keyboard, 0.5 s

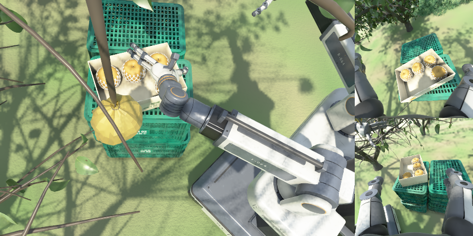R 378 800 869, -89 34 -29, -27 12 96, 126, tips 0 -75 146, 12 74 147, -12 74 147. L 29 780 554, -16 43 89, 91 41 -4, 126, tips 0 101 126, 12 -102 129, -12 -102 129. Camera 1847, 11 91 39, 99 -12 0

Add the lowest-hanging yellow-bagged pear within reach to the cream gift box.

L> d12 r82 s27 k8 q17 l10 thumb 0 -7 6 index 0 7 5 middle 0 7 5
